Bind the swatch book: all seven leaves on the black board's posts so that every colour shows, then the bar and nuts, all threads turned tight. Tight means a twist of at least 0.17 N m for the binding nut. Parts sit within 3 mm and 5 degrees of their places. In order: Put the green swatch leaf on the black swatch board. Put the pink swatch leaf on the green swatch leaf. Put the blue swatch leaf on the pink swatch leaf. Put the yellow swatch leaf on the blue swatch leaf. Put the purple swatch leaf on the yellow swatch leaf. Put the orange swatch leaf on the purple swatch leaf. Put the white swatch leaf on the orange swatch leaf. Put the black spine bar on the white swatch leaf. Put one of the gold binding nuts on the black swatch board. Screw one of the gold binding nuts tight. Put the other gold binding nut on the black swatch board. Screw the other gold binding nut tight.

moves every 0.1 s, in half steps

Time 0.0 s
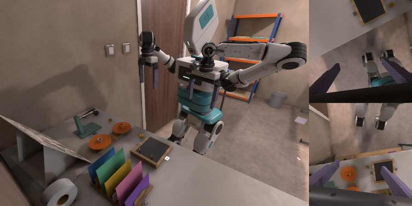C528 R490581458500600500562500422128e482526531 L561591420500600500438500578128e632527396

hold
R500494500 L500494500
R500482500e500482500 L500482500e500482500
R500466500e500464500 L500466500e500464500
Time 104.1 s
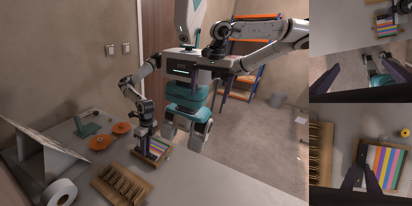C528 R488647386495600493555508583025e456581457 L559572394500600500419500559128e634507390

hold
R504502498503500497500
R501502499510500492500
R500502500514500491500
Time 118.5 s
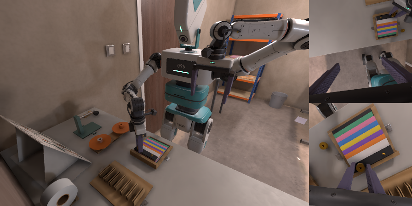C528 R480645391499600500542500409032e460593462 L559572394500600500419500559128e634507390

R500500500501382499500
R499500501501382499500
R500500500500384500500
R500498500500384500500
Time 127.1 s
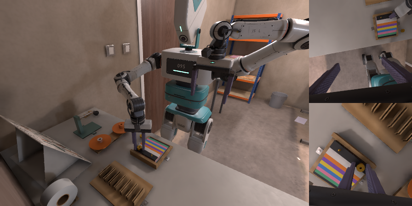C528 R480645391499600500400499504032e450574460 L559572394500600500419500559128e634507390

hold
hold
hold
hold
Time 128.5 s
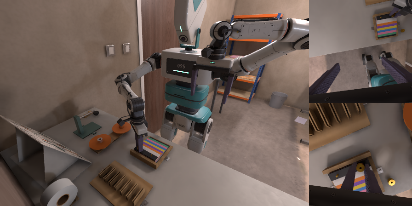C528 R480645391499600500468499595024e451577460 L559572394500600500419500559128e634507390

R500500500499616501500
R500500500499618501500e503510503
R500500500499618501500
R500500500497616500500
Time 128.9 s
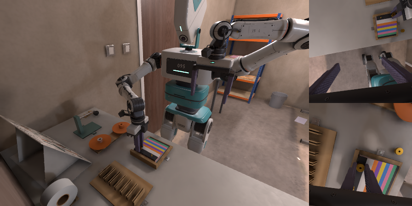C528 R480645391499600501553500585024e452580461 L559572394500600500419500559128e634507390

R500500500497616500500
R500500500500618500500
R500500500500618500500e508516500
R500500500499616501500
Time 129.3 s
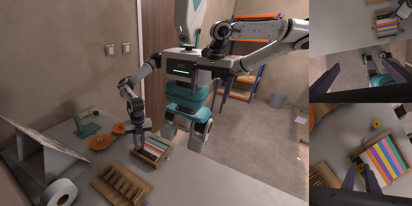C528 R480645391500600500599500513024e454585461 L559572394500600500419500559128e634507390

R500500500499616501500
R500500500500618500500
R500500500500618500500e511516499
R500500500499616501500
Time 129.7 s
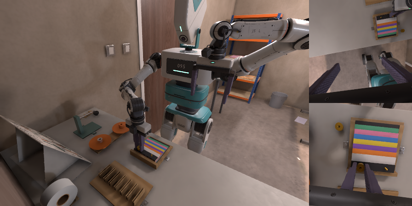C528 R480645391500600500573500432024e456589462 L559572394500600500419500559128e634507390

R500500500499616501500
R500500500500618500500
R500500500500618500500
R500500500499616501500e517520502
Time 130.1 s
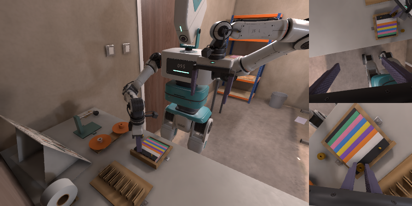C528 R480645391499600501494501400024e460594462 L559572394500600500419500559128e634507390

R500500500499614501500
R500500500499600501500
R500500500497578500510
R500500500497544500508
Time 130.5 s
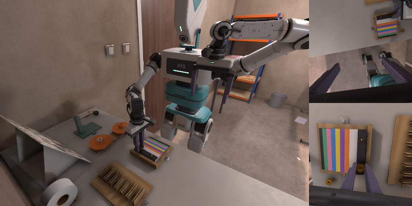C528 R480645391500600500433500426024e464598462 L559572394500600500419500559128e634507390

R500500500500516500500
hold
hold
hold
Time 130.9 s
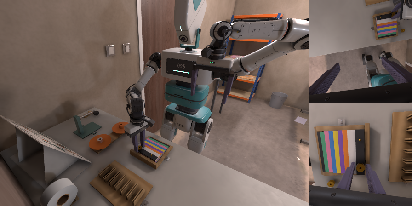C528 R480645391500600501431500428032e465598462 L559572394500600500419500559128e634507390

R500500500499494501500
R500500500500468500500
R500500500500436500500e482484500
R500500500500410500500
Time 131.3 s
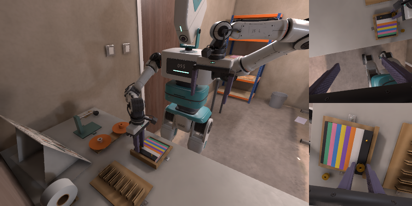C528 R480645391499600500458500409032e463597462 L559572394500600500419500559128e634507390

R500500500501392499500
R500500500501384499500
R500500500500384500500
R500500500501384499500e479474500
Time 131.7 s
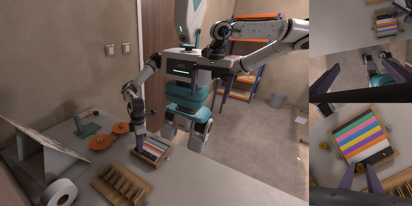C528 R480645391499600500542500409032e459593462 L559572394500600500419500559128e634507390

R500500500501384499500
R500500500500384500500
R500500500500382500500
R499498499503382500500
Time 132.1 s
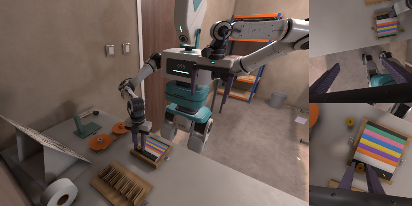C528 R480645391499600500597501475032e455588462 L559572394500600500419500559128e634507390

R500500500503384500500
R501500501500384500500e487476499
R499500501500384500500
R500498500501382499500
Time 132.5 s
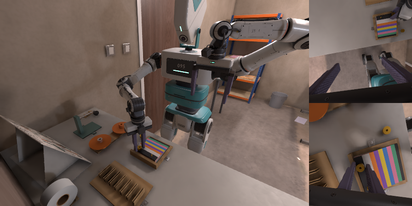C528 R480645391499600500581500559032e453583461 L559572394500600500419500559128e634507390

R500500500501382499500
R500500500500384500500
R500500500500384500500
R501500499500384500500
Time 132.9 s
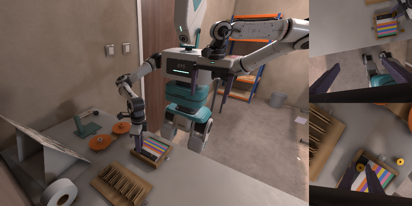C528 R480645391499600500506500600032e452580461 L559572394500600500419500559128e634507390

R499500499500384500500
R500500500501382499500e494480497
R500500500501382499500
R500500500500384500500
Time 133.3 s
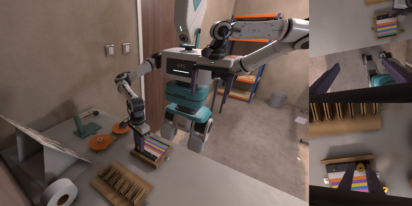C528 R480645391500600500426499568032e451576460 L559572394500600500419500559128e634507390

R500498500500386500500
R500500500500400500500
R500500500500420500468
R500500500500454500500
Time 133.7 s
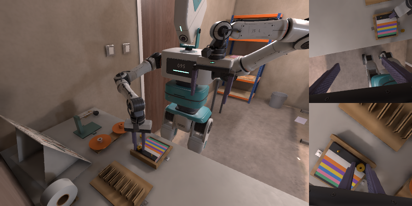C528 R480645391499600500400499507032e450574460 L559572394500600500419500559128e634507390

hold
hold
hold
hold
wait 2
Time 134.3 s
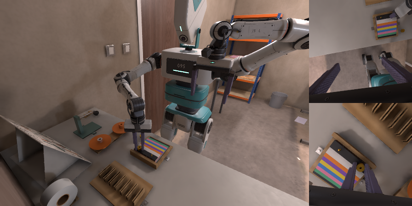C528 R480645391499600500400499504023e450574460 L559572394500600500419500559128e634507390

R500500500500532500500
R500500500500566500500e501502499
R500500500500592500500
R500500500500608500500
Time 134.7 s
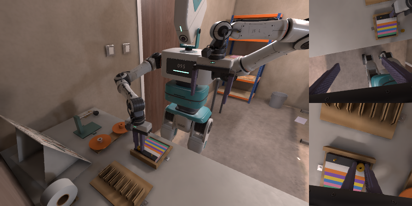C528 R480645391499600500416499555023e450575460 L559572394500600500419500559128e634507390

R500500500500616500500
R500500500499616501500e503508500
R500500500499616501500
R500500500500618500500
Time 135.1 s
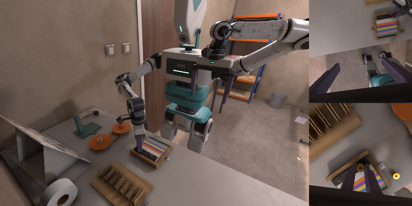C528 R480645391499600500489500599023e451578460 L559572394500600500419500559128e634507390

R500500500500618500500
R500500500499616501500
R500500500499616501500
R500500500499618499500e503514503
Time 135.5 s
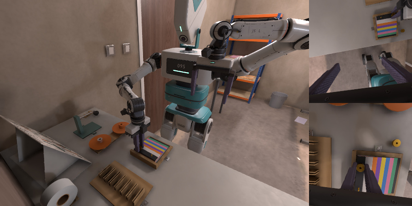C528 R480645391499600501570500572023e453582461 L559572394500600500419500559128e634507390

R500500500497618500500
R500500500499616501500
R500500500500616500500
R500500500500618500500
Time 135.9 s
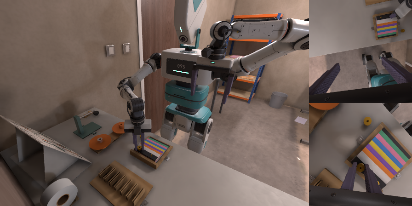C528 R480645391500600500600500492023e454585461 L559572394500600500419500559128e634507390

R500500500499618501500
R500500500499616501500e510516501
R500500500499616501500
R500500500500618500500
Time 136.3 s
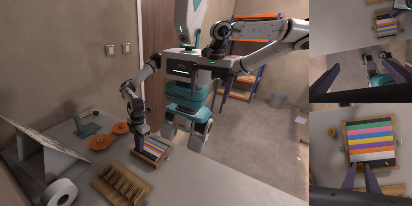C528 R480645391500600500557500418023e457590462 L559572394500600500419500559128e634507390

R500500500500618500500
R500500500499616501500
R500500500499616501500e517520502
R500500500500614500500
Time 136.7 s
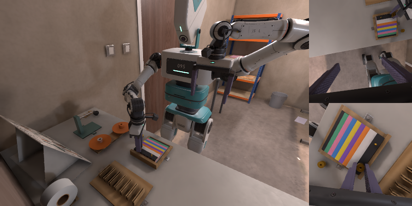C528 R480645391499600500473500404023e461595462 L559572394500600500419500559128e634507390

R500500500500600500500
R500500500499580501510
R501500501499546501509
hold
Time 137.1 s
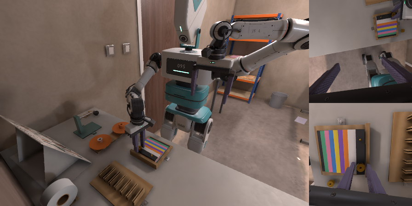C528 R480645391499600500431500428033e465598462 L559572394500600500419500559128e634507390

hold
R500500500500494500500
R499500499500468500500
R499500499500436500500e482482500
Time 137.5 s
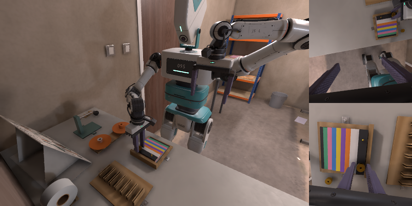C528 R480645391499600500444499417032e464598462 L559572394500600500419500559128e634507390

R500500500501410499500
R500500500501392499500
R500500500501384499500
R500500500500384500500
